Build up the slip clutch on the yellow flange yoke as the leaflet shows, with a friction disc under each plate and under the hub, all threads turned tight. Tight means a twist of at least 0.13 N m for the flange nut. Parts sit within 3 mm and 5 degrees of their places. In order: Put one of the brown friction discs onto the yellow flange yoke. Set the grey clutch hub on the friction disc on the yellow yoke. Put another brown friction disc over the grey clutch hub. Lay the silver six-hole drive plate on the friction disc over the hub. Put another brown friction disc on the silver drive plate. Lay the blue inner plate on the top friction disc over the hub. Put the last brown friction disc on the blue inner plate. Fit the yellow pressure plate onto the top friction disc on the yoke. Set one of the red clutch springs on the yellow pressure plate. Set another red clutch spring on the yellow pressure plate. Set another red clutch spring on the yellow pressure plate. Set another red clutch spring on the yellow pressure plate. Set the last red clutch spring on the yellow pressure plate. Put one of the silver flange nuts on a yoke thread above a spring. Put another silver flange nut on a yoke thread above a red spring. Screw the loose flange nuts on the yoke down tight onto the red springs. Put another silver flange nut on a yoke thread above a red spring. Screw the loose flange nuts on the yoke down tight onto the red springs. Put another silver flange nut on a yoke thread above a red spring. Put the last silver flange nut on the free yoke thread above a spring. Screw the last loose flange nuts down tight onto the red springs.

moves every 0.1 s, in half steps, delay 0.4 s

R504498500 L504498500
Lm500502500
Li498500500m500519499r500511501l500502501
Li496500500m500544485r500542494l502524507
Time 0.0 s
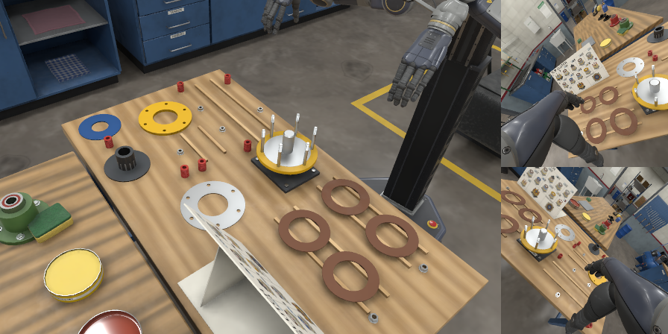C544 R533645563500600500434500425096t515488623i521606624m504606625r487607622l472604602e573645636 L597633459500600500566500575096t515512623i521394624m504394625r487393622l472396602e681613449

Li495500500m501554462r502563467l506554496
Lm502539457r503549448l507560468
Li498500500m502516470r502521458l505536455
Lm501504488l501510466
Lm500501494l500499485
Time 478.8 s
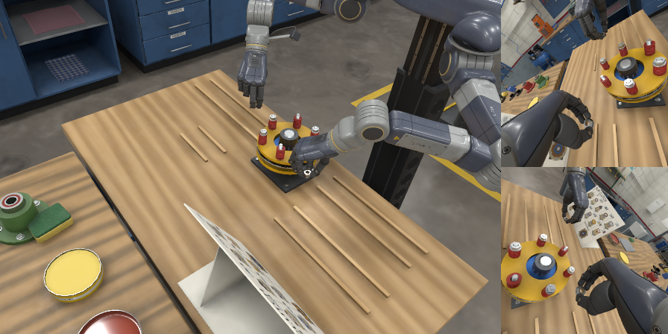C544 R512672496498600500490500401012t515534624i523561625m506561625r490542558l478541552e516627600 L544680434500600500592500461013t515466623i523438625m507439625r490458557l478458552e639646411

R559512508500482498500 L475498554500522500500e447498517
R536516504500490500500 L486506533500514500500
R518518501500494500500 L495514514
R508516501 L500516504
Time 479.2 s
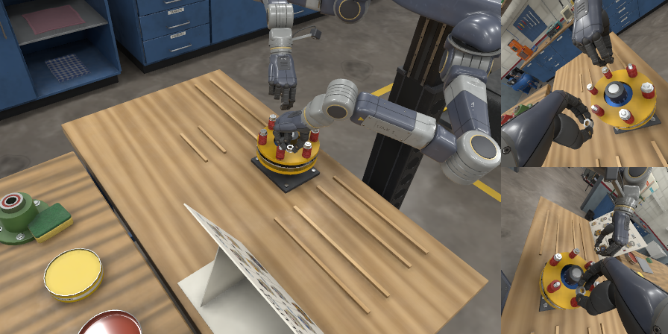C544 R534674499499600499515500401012t515534624i523561625m506561625r490542558l478541552e516629601 L533676456500600500576500435013t515466623i523438625m507439625r490458557l478458552e622644413

R502508500 L504508500
L504502500
hold
hold
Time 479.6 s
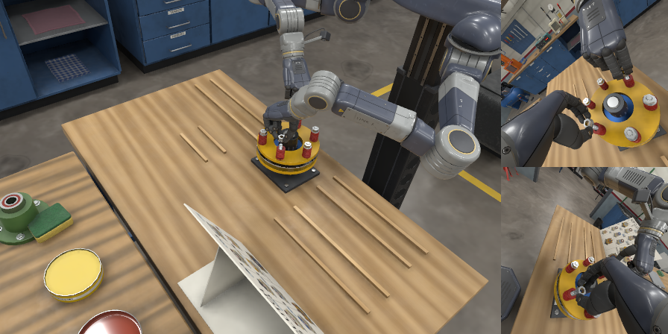C544 R543677500499600499524500403012t515534624i523561625m506561625r490542558l478541552e516631600 L529677465500600500567500426013t515466623i523438625m507439625r490458557l478458552e614644416

hold
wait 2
R502500500
L504500500
hold
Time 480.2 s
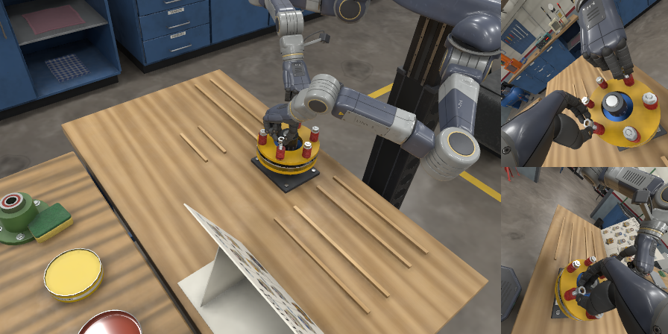C544 R543679500499600499525500403012t515534624i523561625m506561625r490542558l478541552e516632600 L529679465500600500568500426013t515466623i523438625m507439625r490458557l478458552e614645416

L502498500
hold
L502500500
R504504502 L502504498500500502500
R504508502 L502508498
R502510500 L502510500
R502512500 L502512500
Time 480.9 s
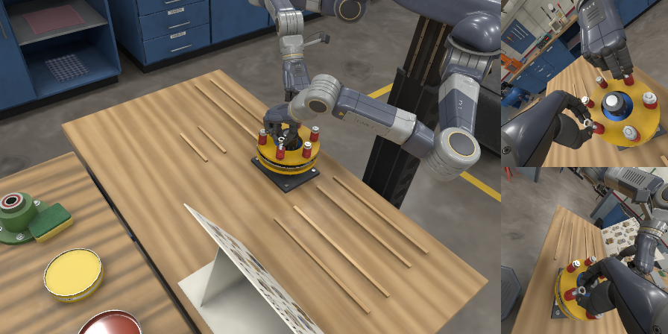C544 R543679500499600499525500403012t515534624i523561625m506561625r490542558l478541552e516632600 L529679464500600500568500426013t515466623i523438625m507439625r490458557l478458552e614645416

R502512500 L502512500
R502510502 L502508500
L502504500
Lm499503499
